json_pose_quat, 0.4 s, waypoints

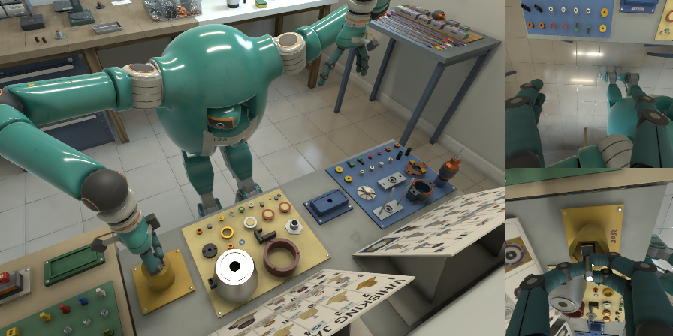R 485 -340 91, 12 12 -99, -99 1 -12, 0, tips 0 -10 130, 12 9 132, -12 0 128. L 259 314 274, 0 0 -100, 0 -100 0, 126, tips 0 75 145, 12 -74 147, -12 -74 147. Base. Camera 849 -295 709, -61 32 -72, 46 89 1
{"right": {"position": [0.485, -0.340, 0.091], "rotation": [0.085, -0.702, 0.707, 0.003], "gripper": 0.000, "thumb": [0.000, -0.010, 0.130], "index": [0.012, 0.009, 0.132], "middle": [-0.012, 0.000, 0.128]}, "left": {"position": [0.259, 0.314, 0.274], "rotation": [0.000, -1.000, -0.001, 0.002], "gripper": 0.126, "thumb": [0.000, 0.075, 0.145], "index": [0.012, -0.074, 0.147], "middle": [-0.012, -0.074, 0.147]}, "base": [0.000, 0.000, 0.000]}

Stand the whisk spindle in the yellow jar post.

{"right": {"position": [0.482, -0.343, 0.090], "rotation": [0.076, -0.702, 0.708, 0.004], "thumb": [0.000, -0.004, 0.125], "index": [0.012, -0.001, 0.126], "middle": [-0.012, -0.001, 0.128]}}
